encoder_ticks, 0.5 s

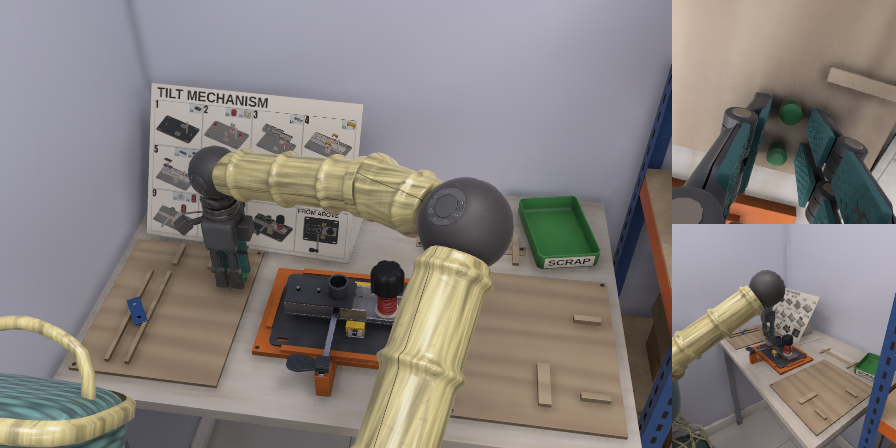R joints 124 20 59 95 -58 -73 -25, 745 19 19, -1 0 -100, 100 -8 -1, 30. Torso joints 425. Camera -174 -304 967, 74 10 -66, 10 -99 -4
3456,2277,2723,3126,1389,1223,1765,30,425

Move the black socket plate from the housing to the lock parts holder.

3497,2312,2739,3139,1411,1178,1749,71,425
